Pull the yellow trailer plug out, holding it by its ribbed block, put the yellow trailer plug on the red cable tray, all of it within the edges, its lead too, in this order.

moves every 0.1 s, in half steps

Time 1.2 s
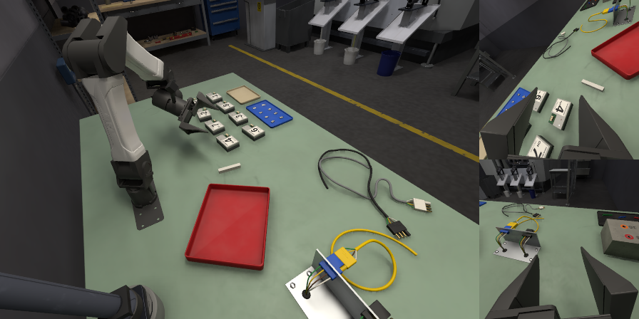C542 R540593234566538564573484434075 L472593398587541473452557433075

L500500500500500500481
L508492486506504501500
L519482467514510504500
L532470445524518507500
L543460428532522509500
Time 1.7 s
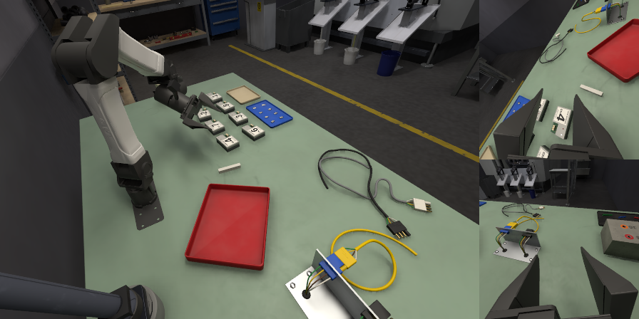C542 R540593234566538564573484434075 L475589393585545471447561440056

L550456416538526511500
L554456409540528512500
L555460407539528513500
L557462406541530513500
L561460408545530510500
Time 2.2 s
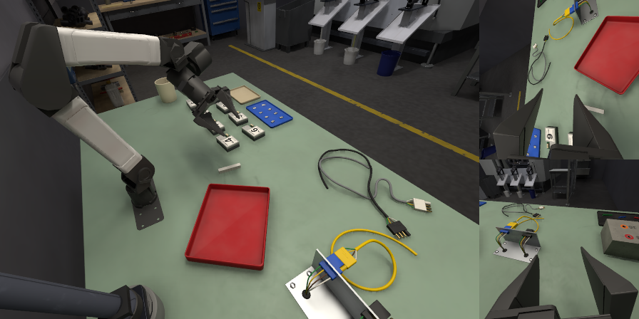C542 R540593234566538564573484434075 L489580367568566467427566481056

L563458409549530508500
L565462406549532508500
L566468404547532507500
L567480402546532509500
L565492401544532512500
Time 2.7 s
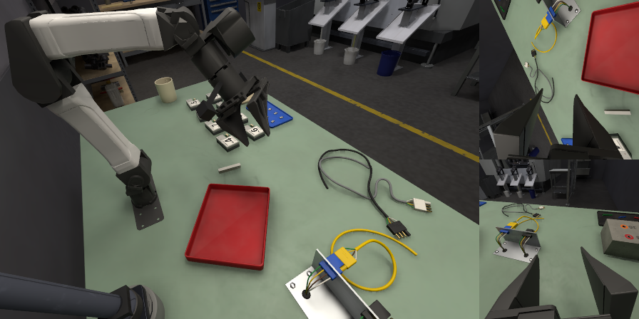C542 R540593234566538564573484434075 L503574346555581479423559525056

L564504399545532515500
L563512400545532515500
L561518401545532515500
L561524401545534515500
L559532400545534515500
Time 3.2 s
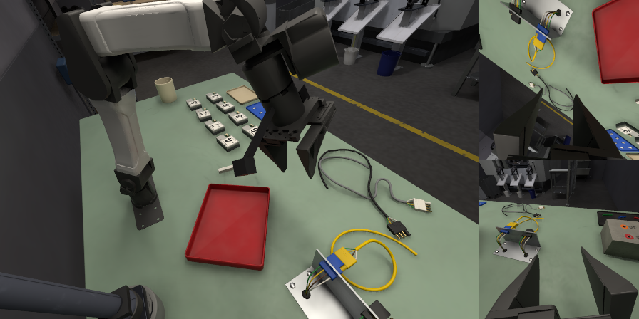C542 R540593234566538564573484434075 L522578321542591501432530567056

L556538401545534515500
L551546409542532511500
L546552418536530505500
L535558437527524505500
L526558455520516502500
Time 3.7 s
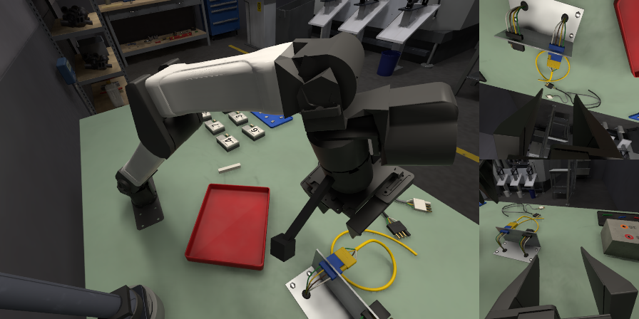C542 R540593234566538564573484434075 L534588301541590516449507586056

L517556471514510504500
L514550485
L510536492505502503500
L505522496
hold
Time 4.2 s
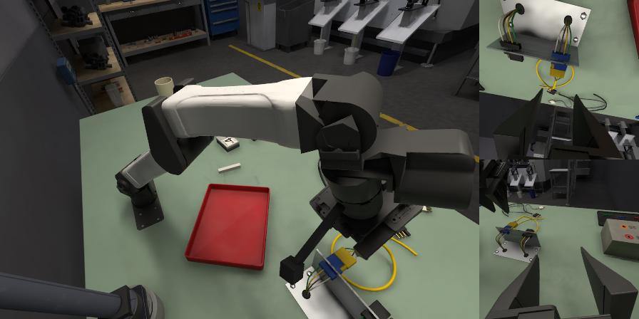C542 R540593234566538564573484434075 L537595299540590519451503587056

L501514498503502502500
hold
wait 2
L510524499
L519538499502500504500
L524550498502500501500
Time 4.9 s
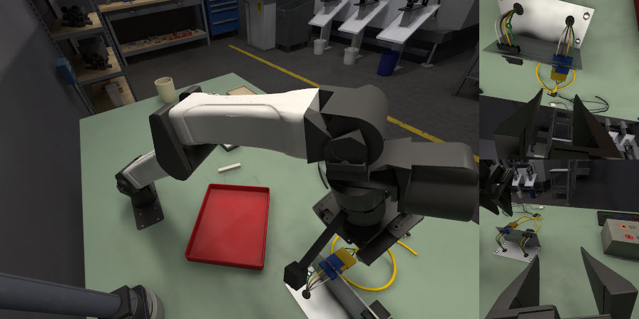C542 R540593234566538564573484434075 L538598298539590519452502587056

L522552502500500500500
L519554507
L517542510499498502500
L516526509
L511524504
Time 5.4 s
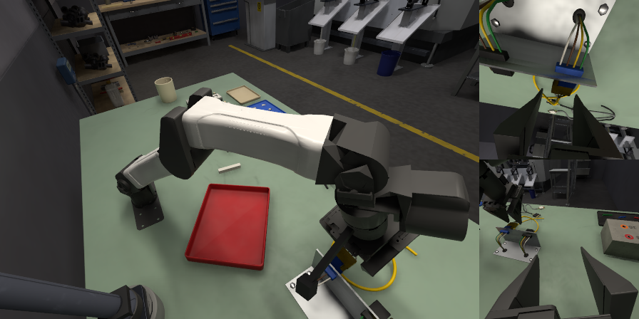C542 R540593234566538564573484434075 L543609299539590520450502587056

L502524504
hold
hold
hold
hold
L503494499498502496460
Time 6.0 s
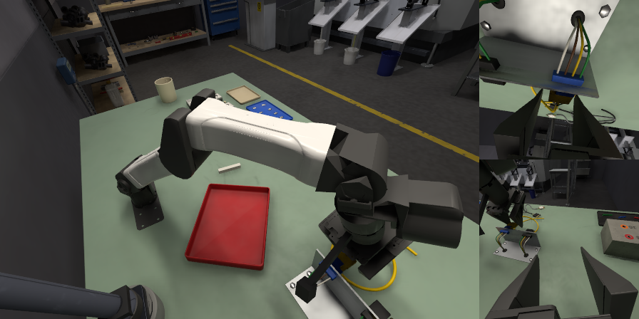C542 R540593234566538564573484434075 L542612299537591520450501587056

L503494499498502496460
L503492502498500499460
L503488502498500499490
L503486499497502498490
L503486499498502496490
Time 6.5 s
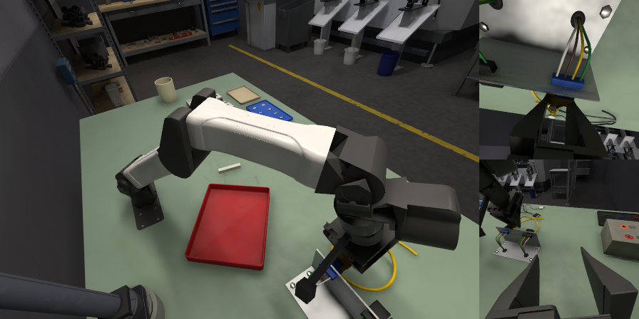C542 R540593234566538564573484434075 L542613299537591520451501587032

hold
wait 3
L529488514502496489500
L553486529507490481500
L577478543508486470500
L598466558510480459500
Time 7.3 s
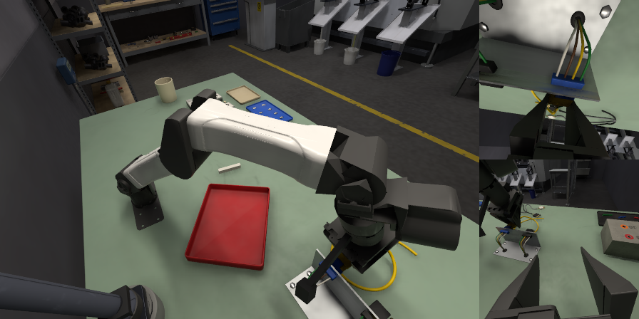C542 R540593234566538564573484434075 L542613299537591521451500587032

L620454573513476450500
L640442589514470441500
L659428605517464431500
L679414622519458421500
L697398639522452411500
L712384657525446403500
L725370674526438392500
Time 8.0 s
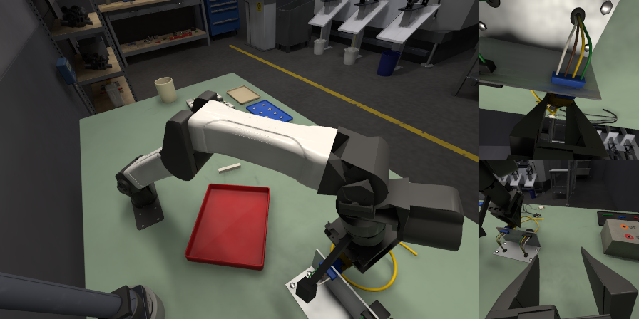C542 R540593234566538564573484434075 L543613299537590521452499587032

L735356689526432385500
L734354691526432385500
hold
L629396627
hold
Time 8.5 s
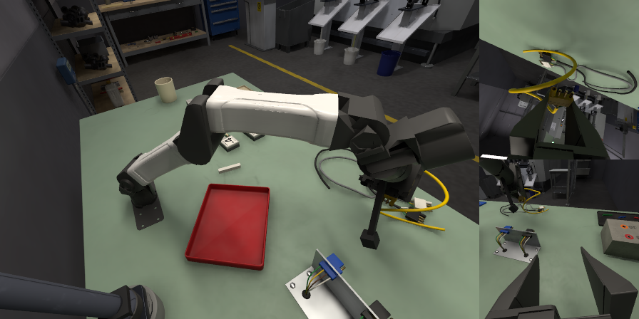C542 R540593234566538564573484434075 L571600328562564546431516571032

hold
L512476475502500485500
L512478484
hold
hold
hold
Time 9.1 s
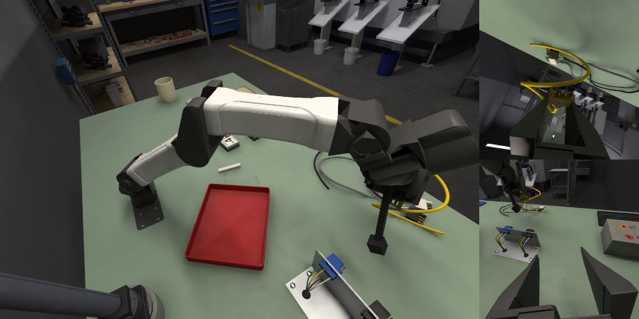C542 R540593234566538564573484434075 L573597325565559547432518571032

L507484504
hold
L503480502501502494500
L495474504502508497500
L485464505504518500500
L480450507504524500500
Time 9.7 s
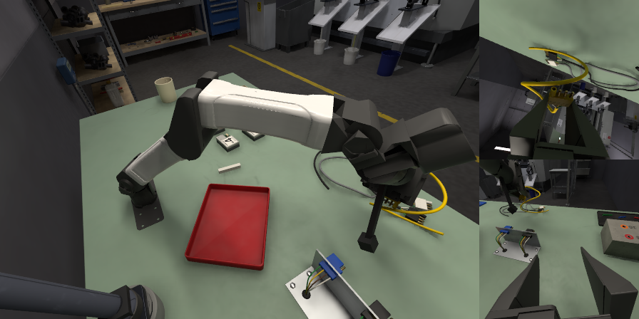C542 R540593234566538564573484434075 L571597325567560543438514577032

L478436510504526500500
L475430511504530500500
L472430512503534502500
L467436513504536505500
L462440513506536506500
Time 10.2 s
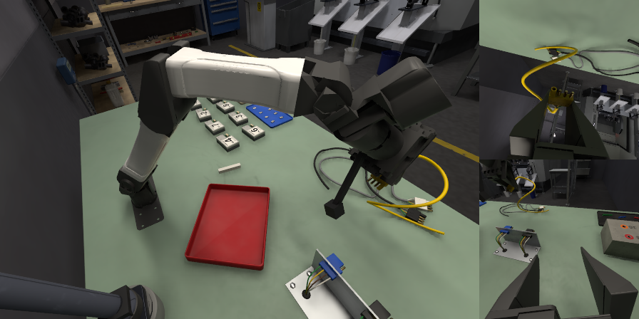C542 R540593234566538564573484434075 L564586326573564525461508592032

L456446511507538504500
L448454513506538506500
L440458516506536506500
L433462519506536506500
L425468521508536507500
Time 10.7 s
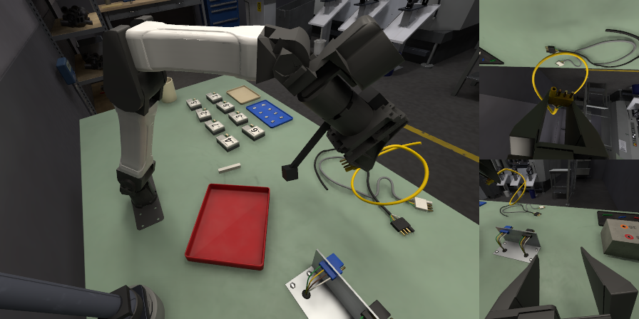C542 R540594234566538564573484434075 L550578329573569505491502600032

L420476522508538507500
L413482521507538509500
L411486522508538510500
L411486522508538510500
L411488522508538510500
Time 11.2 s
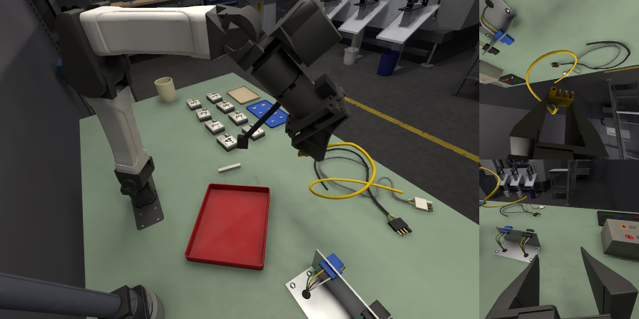C542 R540594234566538564573484434075 L530575333565575487523497597032

L413488521507536509500
L411490522508536510500
L411490522508536510500
L411492522506538510500
L411496522506538510500
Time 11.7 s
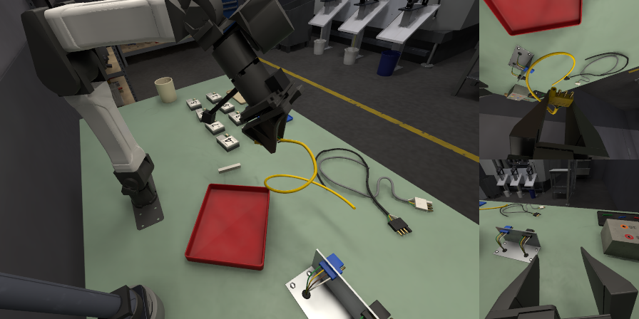C542 R540594234566538564573484434075 L510573338552581472551496586032

L413500521507536509500
L412504520508536510500
L413506521507536509500
L416510520506534510500
L422514519506532510500
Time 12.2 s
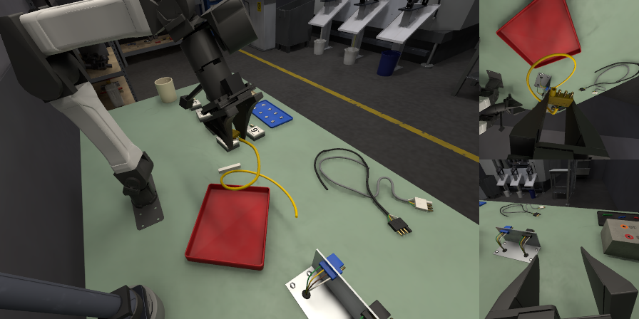C542 R540594234566538564573484434075 L490574344536586464574497567032

L428516516505530508500
L435514515503526506500
L444510513503520506500
L458508508502514504500
L473506503
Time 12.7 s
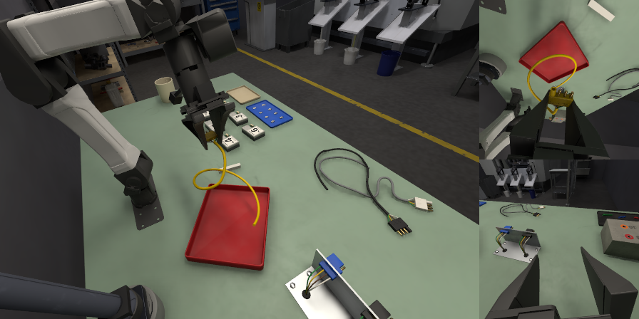C542 R540594234566538564573484434075 L479577347526588462584498554032

hold
L494500499497502501500
hold
hold
hold
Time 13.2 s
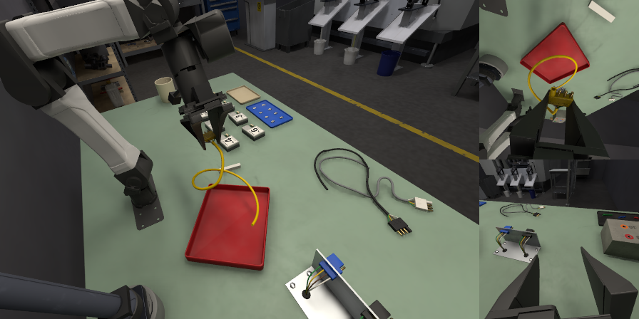C542 R540594234566538564573484434075 L478577347526588461585498553032

hold
hold
hold
hold
hold
hold
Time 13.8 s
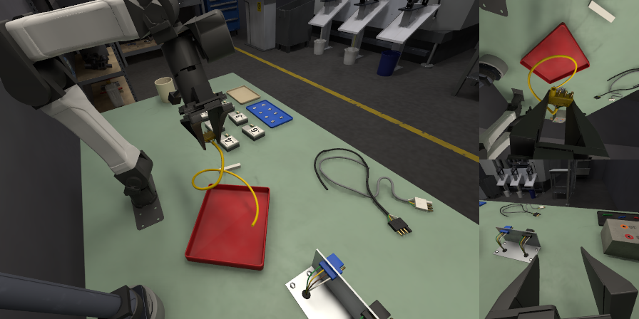C542 R540594234566538564573484434075 L478577347526588461585498553032

L493516496
L492534493
L492552490
L495560488
L496568486
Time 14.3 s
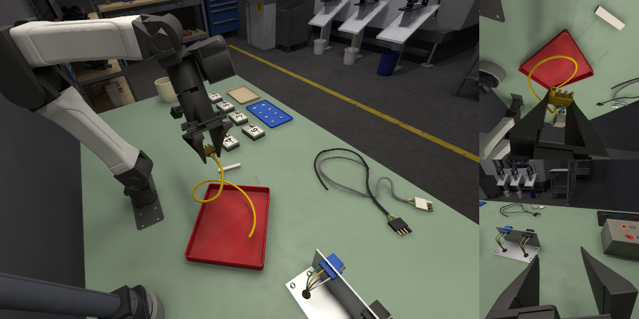C542 R540594234566538564573484434075 L476588346525589461585500553032

L498574487497502498500
L502576485495502501500
L505574480491502504500
L509572473490502506500
L508572467488502509500
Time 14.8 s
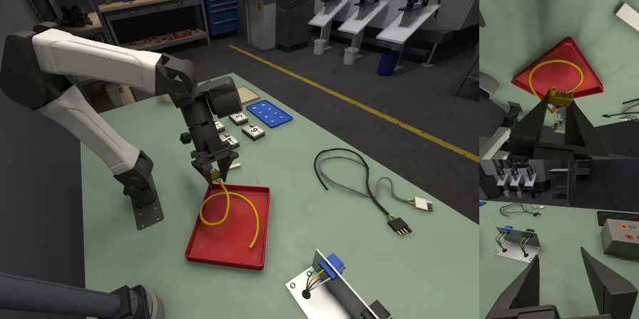C542 R540594234566538564573484434075 L477606343523587457586504552032

L507568465487502511500
L506564466488502509500
L505556473490502508500
L502548478491502507500
L500540484
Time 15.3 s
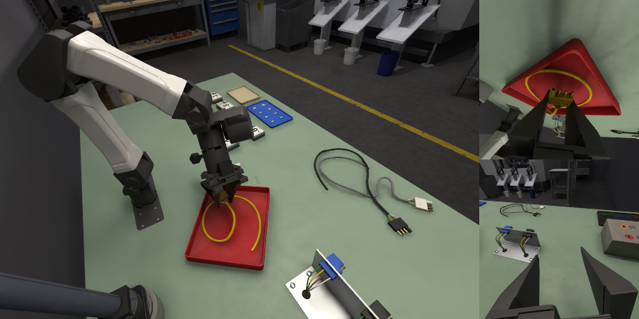C542 R540594234566538564573484434075 L480618337518585451586511550032

L497532489
L495522492
hold
hold
hold
L494506494497500505524
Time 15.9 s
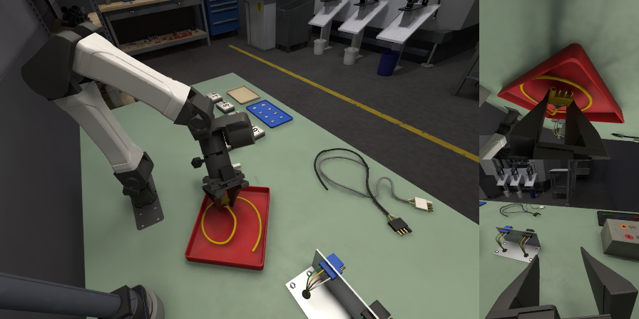C542 R540594234566538564573484434075 L480621337518585450586511550032

hold
hold
hold
L497502501
L497488501
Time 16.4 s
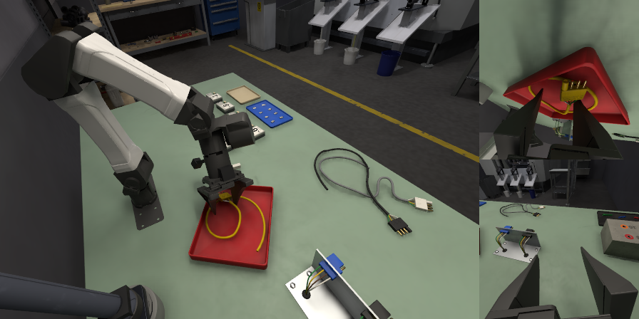C542 R540594234567538564573484434075 L480621336517584449586513550056

L495468501502498504500
L496446502503496499500
L492426505506490494500
L486414508509486493500
L476412509509480493500
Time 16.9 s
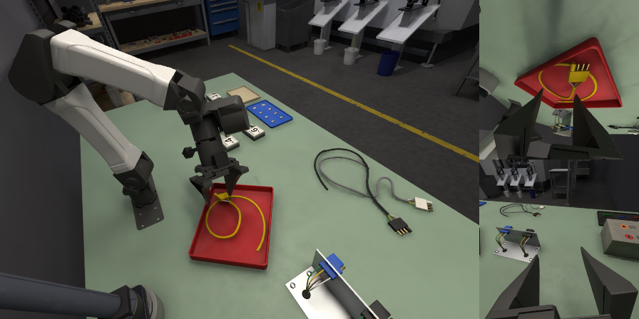C542 R540594234567538564573484434075 L477609337519586452583512554056

L470414512511476493500
L466422515511476493500
L469430514511478493500
L478448510508484495500
L488470505
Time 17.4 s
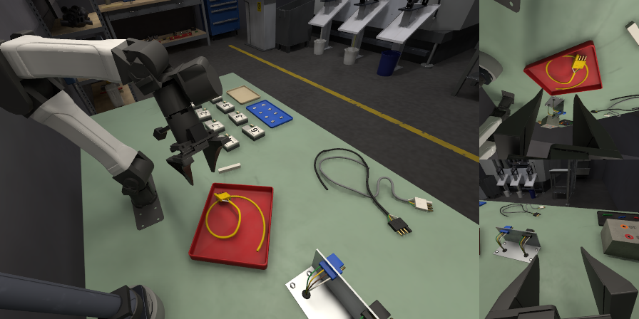C542 R540594234567538564573484434075 L470593340530588464573503568056

L495486501501496498500
hold
hold
hold
hold
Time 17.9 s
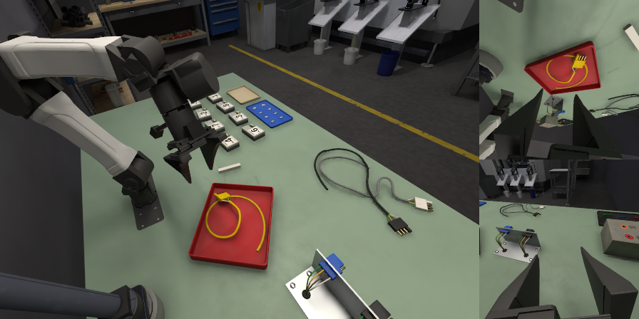C542 R540594234567538564573484434075 L469592340531588464572503569056

hold
hold
hold
hold
hold
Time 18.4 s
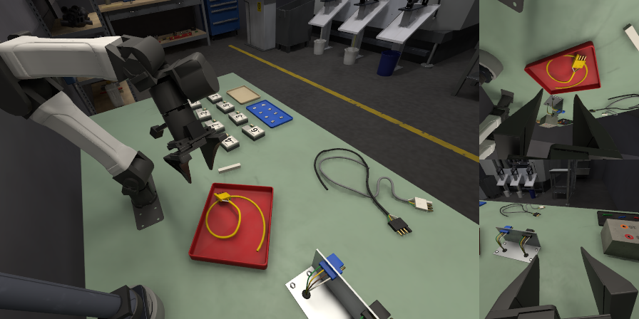C542 R540594234567538564573484434075 L469592340531588464572503569056

done
